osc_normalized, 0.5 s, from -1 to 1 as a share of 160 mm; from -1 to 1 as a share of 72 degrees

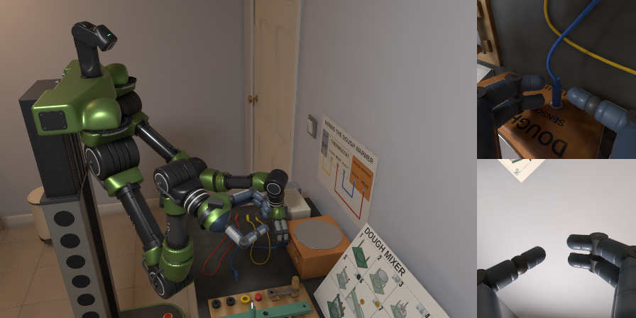R 436 -616 1332, 94 -31 -13, 34 84 43, 23, tips 0 -20 129, 12 19 131, -12 19 131. L 613 -199 906, 1 -53 -85, 7 85 -53, 23, tips 0 21 130, 12 -20 131, -12 -20 131. Base. Camera 239 -1242 1808, 18 87 -45, 98 -21 -1

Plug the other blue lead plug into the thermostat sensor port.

[0.000, 0.000, 0.000, 0.000, 0.000, 0.000, 0.63, 0.000, 0.000, 0.000, 0.000, 0.000, 0.000, 0.000, 0.000, 0.000, -0.012, 0.019, 0.032, 0.000, 0.000, 0.000, 0.62, 0.000, 0.000, 0.000, 0.000, 0.000, 0.000, 0.000, 0.000, 0.000, 0.000, 0.000, 0.000]
